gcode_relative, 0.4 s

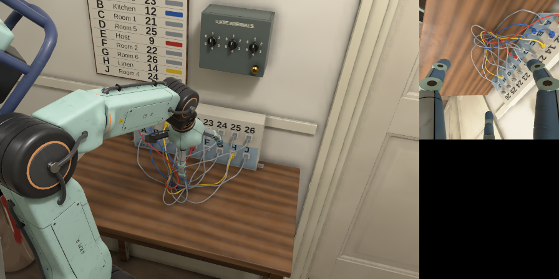R 380 -72 239, 49 -1 -87, 87 -1 49, 142, tips 0 -82 147, 70 41 147, -71 41 146. Base. Camera -409 -289 843, 80 17 -57, 24 -97 6

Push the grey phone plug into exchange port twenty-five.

M2
